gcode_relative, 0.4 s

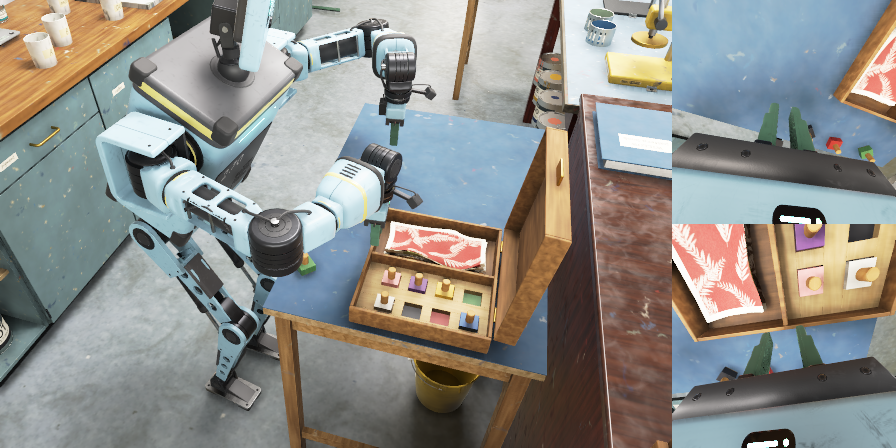R 483 -31 111, 0 0 -100, 21 -98 0, 34. L 415 277 177, 0 0 -100, 26 -97 0, 16. Base. Camera 774 -923 996, -30 68 -67, 91 41 0

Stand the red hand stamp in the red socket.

T1 G91 G1 X-64.4 Y20.6 Z0.2 A0.2 B0.2 C2.2 S34.0
